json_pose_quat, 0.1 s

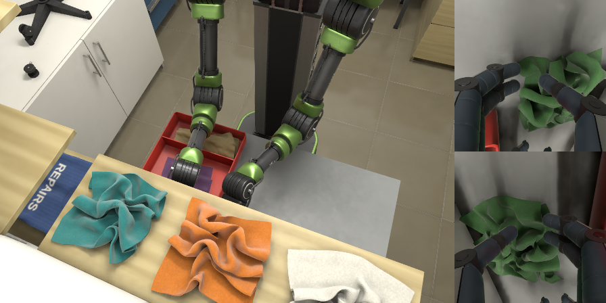R 745 -97 65, 36 1 -93, -93 2 -36, 30, tips 0 -24 145, 12 23 146, -12 23 146. L 717 68 58, 30 -1 -95, 95 1 30, 21, tips 0 19 144, 12 -20 146, -12 -19 146. Base. Camera 931 255 1183, -42 -25 -88, -38 92 -8
{"right": {"position": [0.745, -0.097, 0.065], "rotation": [0.136, -0.688, 0.702, -0.125], "gripper": 0.030, "thumb": [0.000, -0.024, 0.145], "index": [0.012, 0.023, 0.146], "middle": [-0.012, 0.023, 0.146]}, "left": {"position": [0.717, 0.068, 0.058], "rotation": [0.111, 0.695, 0.703, 0.105], "gripper": 0.021, "thumb": [0.000, 0.019, 0.144], "index": [0.012, -0.020, 0.146], "middle": [-0.012, -0.019, 0.146]}, "base": [0.000, 0.000, 0.000]}

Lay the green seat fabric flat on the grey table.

{"right": {"position": [0.754, -0.096, 0.046], "rotation": [0.099, -0.697, 0.704, -0.096], "thumb": [0.000, -0.025, 0.145], "index": [0.012, 0.023, 0.147], "middle": [-0.012, 0.023, 0.147]}, "left": {"position": [0.729, 0.068, 0.042], "rotation": [0.083, 0.702, 0.703, 0.081], "gripper": 0.019, "thumb": [0.000, 0.021, 0.145], "index": [0.012, -0.020, 0.147], "middle": [-0.012, -0.020, 0.147]}}
